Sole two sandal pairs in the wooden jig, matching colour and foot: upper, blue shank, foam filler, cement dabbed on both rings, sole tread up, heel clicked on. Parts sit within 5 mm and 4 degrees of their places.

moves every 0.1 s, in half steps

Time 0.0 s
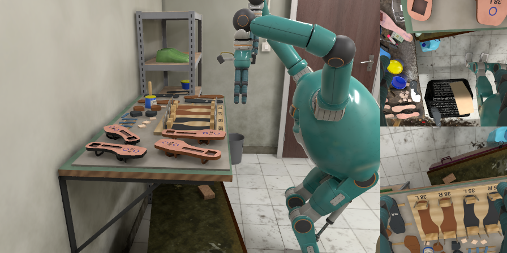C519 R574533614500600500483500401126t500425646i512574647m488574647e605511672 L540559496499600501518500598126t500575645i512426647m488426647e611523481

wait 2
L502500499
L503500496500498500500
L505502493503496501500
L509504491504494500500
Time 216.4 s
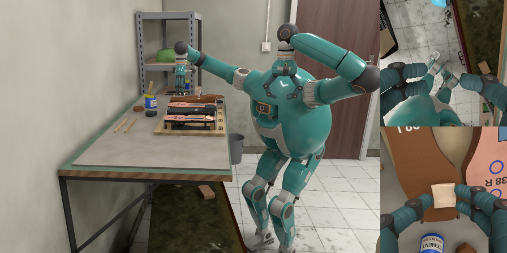C519 R488590647500600500479500402027t500478645i512521647m488523646e511554715 L583569522499600501404499528035t500527630i512474631m488474631e643546493

R586506440499492498500m500499500
R586506440499492498500i500499500
R587504439499490498500e468496449
R586506437499490498500e467492439
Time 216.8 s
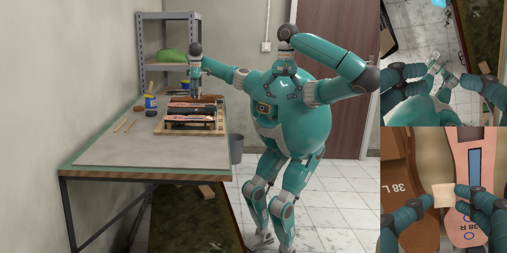C519 R508591634500600500485500401027t500478645i512521647m488522646e505554706 L583569522499600500404499528035t500527630i512474631m488474631e643546493

R582508442500492500500t500501500
R573512449500492500500
R549516464499494498500
R526520481i500499500m500499500
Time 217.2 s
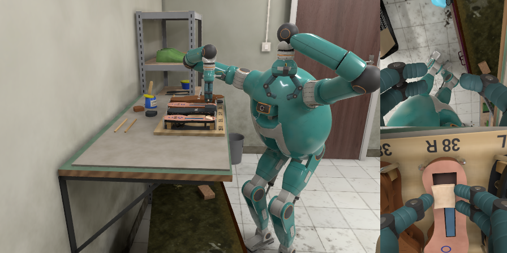C519 R523593623500600500491500400026t500478645i512521647m488522646e498553692 L583569522499600501404499528035t500527630i512474631m488474631e643547493

R511514494
R502506499
hold
hold
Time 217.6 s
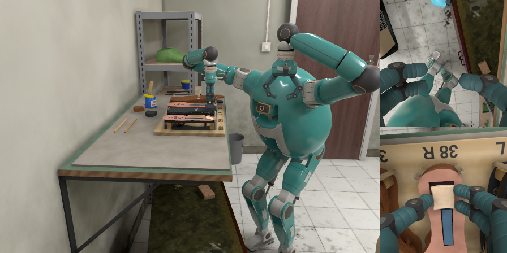C519 R524595622501600500491500400026t500478645i512520647m488522646e498554691 L583569522499600501404499528035t500527630i512474631m488474631e643547493

hold
R501502502500498500500
R501506502
R501510502
R501510502
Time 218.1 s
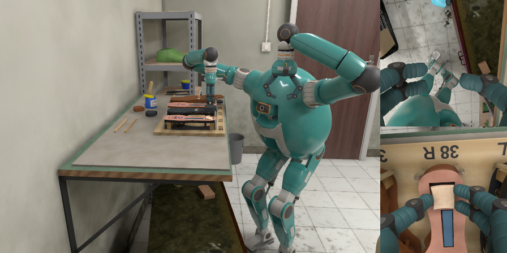C519 R524597622501600500492500400026t500478645i512520647m488522646e498554691 L583569522499600501404499528035t500527630i512474631m488474631e643547493

R500510500
R500510500
hold
R500500500
hold
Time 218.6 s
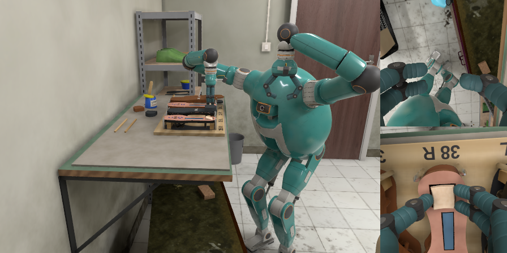C519 R524598622501600500492500400026t500478645i512520647m488522646e498555691 L583569522499600501404499528035t500527630i512474631m488474631e643547493

hold
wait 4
R500498500t500498500i500502500m500502500
Rt500495500i500505500m500504500
Rt500494500i500506500m500505500
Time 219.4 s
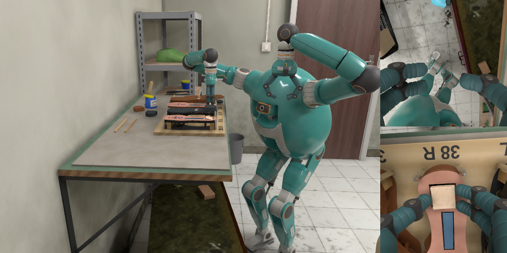C519 R524597622501600500492500400031t500475646i512523647m488524646e498554691 L583569522499600501404499528035t500527630i512474631m488474631e643547493

Ri500505500
hold
R501490497
R500480491
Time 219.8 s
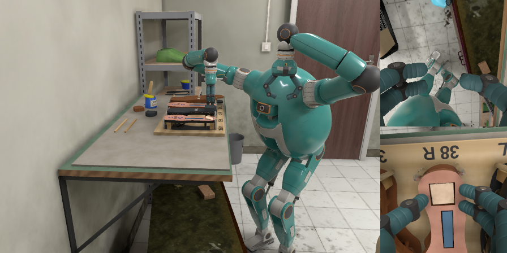C519 R524596622501600500492500400038t500472646i512527647m488527646e498554691 L583569522499600501404499528035t500527630i512474631m488474631e643547493

R494470472
R487466448
R484466420
R481470403e491480407
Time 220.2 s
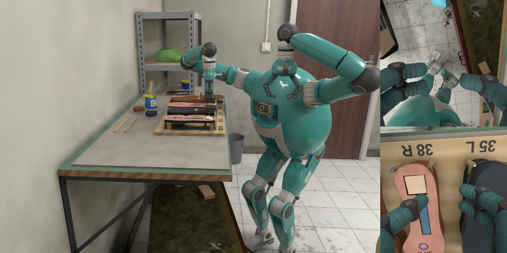C519 R522589609501600500492500400038t500472645i512527647m488527646e495553678 L583569522499600500404499528035t500527630i512474631m488474631e643546493

R479482398e501472406
R477494394499500503500e504482407
R478502393e506496406
R478504393e516486407
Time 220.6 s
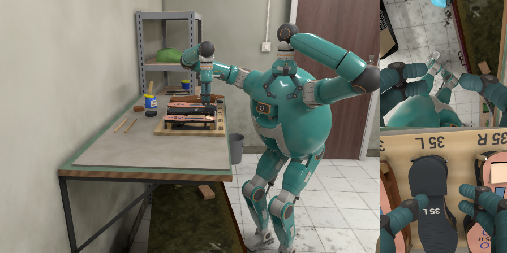C519 R517588586501600501492501400038t500472645i512527647m488527646e496549657 L583569522499600500404499528035t500527630i512474631m488474631e643546493

R477512394e520488412
R478518396e520502416
R480522409e521508422
R484518424
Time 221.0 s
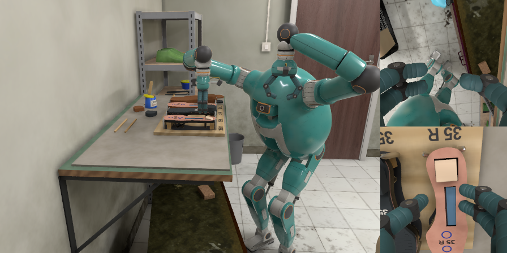C519 R512591565501600501492501400038t500472645i512527647m488527646e500548639 L583570522499600501404499528035t500527630i512474631m488474631e643546493

R489512447
R493508470
R495504487
hold
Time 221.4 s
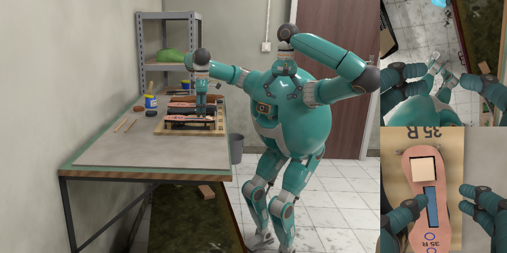C519 R511593559500600500492500400038t500472645i512527647m488527646e503549632 L583569522499600501404499528035t500527630i512474631m488474631e643547493

hold
hold
R504512498
R506522499
R506522499
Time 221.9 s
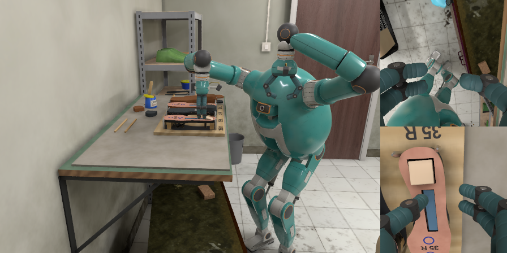C519 R512595558500600500492500400038t500472645i512527647m488527646e502551632 L583569522499600501404499528035t500527630i512474631m488474631e643547493

R504516500
R506512499
R509506500
R511502499
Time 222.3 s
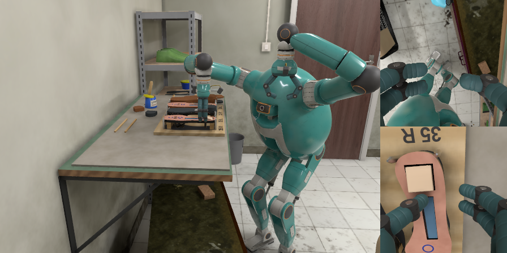C519 R513598558500600500492500400038t500472645i512527647m488527646e502552632 L583569522499600501404499528035t500527630i512474631m488474631e643547493

R509500500
R504498500
R500496500
R496492500
